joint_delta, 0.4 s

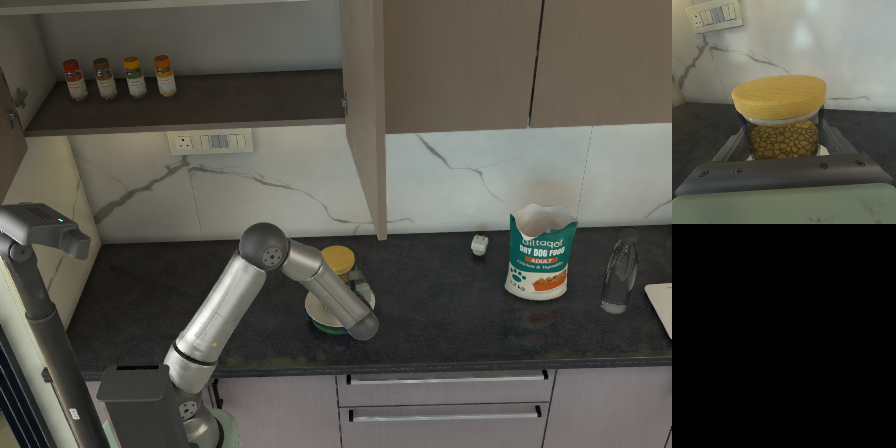R joints 53 37 -11 116 -81 -83 29, 467 -340 136, 94 29 -15, 30 -96 0, 92. Torso joints 424. Camera -1010 -435 1452, 79 5 -61, 2 -100 -5

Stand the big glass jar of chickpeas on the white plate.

R500502500500501500498515
